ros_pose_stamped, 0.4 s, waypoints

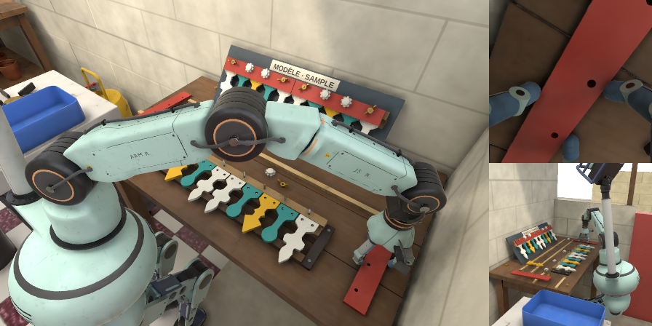R 307 -588 15, 0 1 -100, 1 100 1, 67, tips 0 -41 147, 37 22 146, -35 21 146. Base. Camera -144 -540 676, 55 43 -71, 60 -80 -2
pose: {position: {x: 0.3073, y: -0.5879, z: 0.0145}, orientation: {x: -0.003, y: -1.000, z: -0.003, w: 0.001}}
gripper: {position: 0.0674}
thumb: {thumb_x: 0.0000, thumb_y: -0.0408, thumb_z: 0.1467}
index: {index_x: 0.0374, index_y: 0.0216, index_z: 0.1465}
middle: {middle_x: -0.0355, middle_y: 0.0208, middle_z: 0.1463}
base: {forward: 0.0000, left: 0.0000, turn_left: 0.000}

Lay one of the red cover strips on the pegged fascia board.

pose: {position: {x: 0.3065, y: -0.5872, z: 0.0294}, orientation: {x: -0.003, y: -1.000, z: -0.004, w: 0.001}}
gripper: {position: 0.0472}
thumb: {thumb_x: 0.0000, thumb_y: -0.0336, thumb_z: 0.1456}
index: {index_x: 0.0307, index_y: 0.0170, index_z: 0.1454}
middle: {middle_x: -0.0290, middle_y: 0.0155, middle_z: 0.1451}
base: {forward: 0.0000, left: 0.0001, turn_left: 0.000}
